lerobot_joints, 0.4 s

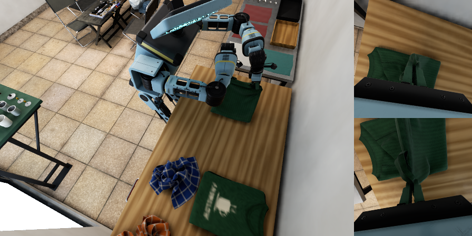R joints 111 1 -86 101 82 -99 98, 390 67 971, 12 -6 -99, 2 -100 6, 7. L joints 115 21 -91 87 74 -79 69, 598 62 976, 34 -5 -94, 1 -100 6, 6. Torso joints 435. Base. Camera 459 -779 1852, -24 45 -86, 92 39 -5
{"right_j1.pos": 110.9, "right_j2.pos": 0.9, "right_j3.pos": -86.3, "right_j4.pos": 101.1, "right_j5.pos": 81.8, "right_j6.pos": -98.8, "right_j7.pos": 98.1, "right_grip.pos": 6, "left_j1.pos": 114.6, "left_j2.pos": 20.9, "left_j3.pos": -91.3, "left_j4.pos": 87.3, "left_j5.pos": 74.0, "left_j6.pos": -78.5, "left_j7.pos": 69.5, "left_grip.pos": 5, "t1.pos": 435.1, "forward.pos": 0.0, "left.pos": 0.0, "turn_left.pos": 0.0}

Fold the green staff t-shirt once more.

{"right_j1.pos": 112.4, "right_j2.pos": -7.1, "right_j3.pos": -89.2, "right_j4.pos": 92.5, "right_j5.pos": 81.7, "right_j6.pos": -100.2, "right_j7.pos": 97.5, "right_grip.pos": 4, "left_j1.pos": 112.4, "left_j2.pos": 28.6, "left_j3.pos": -90.1, "left_j4.pos": 93.1, "left_j5.pos": 71.7, "left_j6.pos": -73.1, "left_j7.pos": 69.3, "left_grip.pos": 4, "t1.pos": 434.1, "forward.pos": 0.0, "left.pos": 0.0, "turn_left.pos": 0.0}
